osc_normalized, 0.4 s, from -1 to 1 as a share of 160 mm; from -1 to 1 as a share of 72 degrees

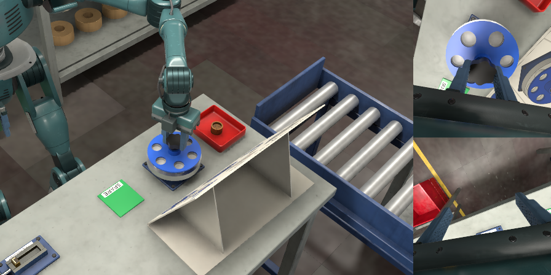R 394 -134 171, 0 0 -100, 0 100 0, 110. L 571 285 101, 0 0 -100, 87 49 0, 39. Base. Camera 1363 -247 1151, -53 43 -73, 56 83 7

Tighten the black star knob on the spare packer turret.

[0.000, 0.000, 0.000, 0.000, 0.000, 0.000, -1.00, 0.000, 0.000, 0.000, 0.000, 0.000, -0.207, 0.53, 0.000, 0.000, 0.000]
